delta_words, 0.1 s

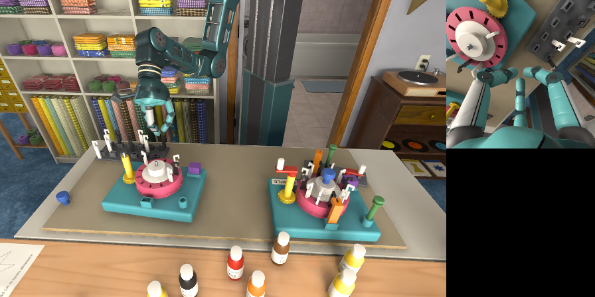R -197 390 629, 1 100 1, 5 -1 100, 12, tips 0 -14 152, 12 7 152, -12 7 152. Base. Camera 559, 0 59 80, 100 0 0

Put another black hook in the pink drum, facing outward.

R left 11 down 7 away 53 cw 10 open 1t500500500i500500500m501499500 B500500500
